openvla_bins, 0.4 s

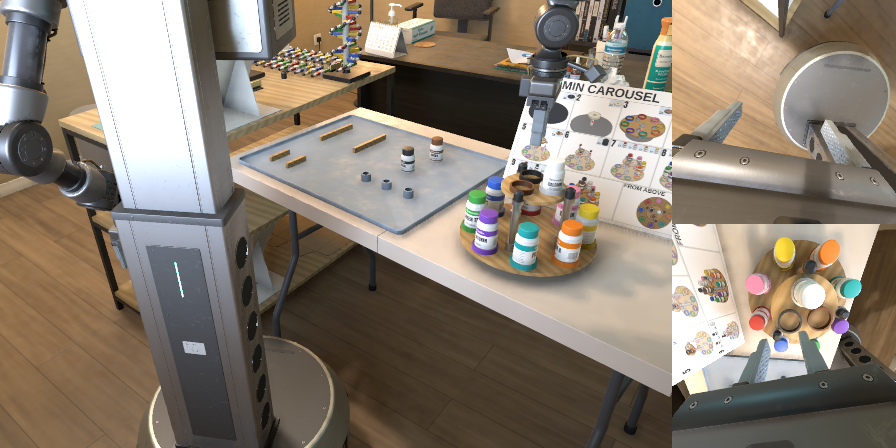R 397 -175 1083, 4 86 51, -45 47 -76, 41. L -480 106 1392, 7 81 58, 95 11 -28, 110. Base. Camera 1373, -3 -86 -51

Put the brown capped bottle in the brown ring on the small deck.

107 105 198 128 128 128 99 128 128 128 128 128 128 255 128 128 128
